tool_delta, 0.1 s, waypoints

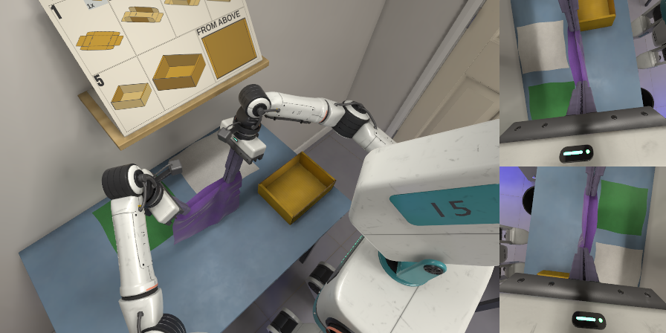R -42 741 442, -25 94 -23, -65 1 76, 2. L -159 738 340, 26 94 22, 65 0 -76, 2. Base. Camera 969, 2 84 54, 100 -2 0

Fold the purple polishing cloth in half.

R499501501501500500499 L500500501499500499498 B499500500
